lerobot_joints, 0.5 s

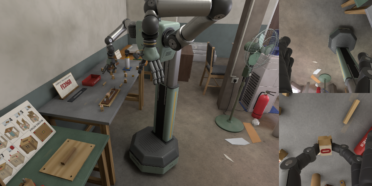R joints 80 117 -111 131 -61 -18 120, 198 -504 114, 4 -4 -100, 93 -36 5, 15, tips 0 -17 144, 23 86 142, 0 16 146, -23 86 142. L joints 161 55 -142 119 -84 34 -132, 419 361 431, 1 0 -100, 0 -100 0, 126, tips 0 76 145, 23 -74 147, 0 -74 147, -23 -74 147. Torso joints 865. Base. Camera 900 924 757, -52 -69 -50, -80 60 0
{"right_j1.pos": 79.8, "right_j2.pos": 116.8, "right_j3.pos": -111.1, "right_j4.pos": 130.6, "right_j5.pos": -61.1, "right_j6.pos": -18.0, "right_j7.pos": 120.0, "right_grip.pos": 12, "right_thumb_x.pos": 0.0, "right_thumb_y.pos": -17.2, "right_thumb_z.pos": 143.9, "right_index_x.pos": 23.0, "right_index_y.pos": 85.8, "right_index_z.pos": 142.1, "right_middle_x.pos": 0.0, "right_middle_y.pos": 15.8, "right_middle_z.pos": 145.7, "right_ring_x.pos": -23.0, "right_ring_y.pos": 86.3, "right_ring_z.pos": 141.8, "left_j1.pos": 160.5, "left_j2.pos": 55.4, "left_j3.pos": -142.4, "left_j4.pos": 119.0, "left_j5.pos": -84.4, "left_j6.pos": 34.4, "left_j7.pos": -132.1, "left_grip.pos": 100, "left_thumb_x.pos": 0.0, "left_thumb_y.pos": 75.7, "left_thumb_z.pos": 144.9, "left_index_x.pos": 23.0, "left_index_y.pos": -74.0, "left_index_z.pos": 146.6, "left_middle_x.pos": 0.0, "left_middle_y.pos": -74.0, "left_middle_z.pos": 146.6, "left_ring_x.pos": -23.0, "left_ring_y.pos": -74.0, "left_ring_z.pos": 146.6, "t1.pos": 864.7, "forward.pos": 0.0, "left.pos": 0.0, "turn_left.pos": 0.0}

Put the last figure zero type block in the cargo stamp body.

{"right_j1.pos": 78.4, "right_j2.pos": 98.4, "right_j3.pos": -109.5, "right_j4.pos": 137.4, "right_j5.pos": -60.8, "right_j6.pos": -21.9, "right_j7.pos": 84.9, "right_grip.pos": 0, "right_thumb_x.pos": 0.0, "right_thumb_y.pos": 3.8, "right_thumb_z.pos": 133.9, "right_index_x.pos": 23.0, "right_index_y.pos": 89.1, "right_index_z.pos": 139.9, "right_middle_x.pos": 0.0, "right_middle_y.pos": -17.8, "right_middle_z.pos": 127.1, "right_ring_x.pos": -23.0, "right_ring_y.pos": 88.8, "right_ring_z.pos": 140.1, "left_j1.pos": 160.7, "left_j2.pos": 55.4, "left_j3.pos": -142.4, "left_j4.pos": 119.1, "left_j5.pos": -84.5, "left_j6.pos": 34.4, "left_j7.pos": -132.1, "left_grip.pos": 100, "left_thumb_x.pos": 0.0, "left_thumb_y.pos": 75.7, "left_thumb_z.pos": 144.9, "left_index_x.pos": 23.0, "left_index_y.pos": -74.0, "left_index_z.pos": 146.6, "left_middle_x.pos": 0.0, "left_middle_y.pos": -74.0, "left_middle_z.pos": 146.6, "left_ring_x.pos": -23.0, "left_ring_y.pos": -74.0, "left_ring_z.pos": 146.6, "t1.pos": 864.1, "forward.pos": 0.0, "left.pos": 0.0, "turn_left.pos": 0.0}
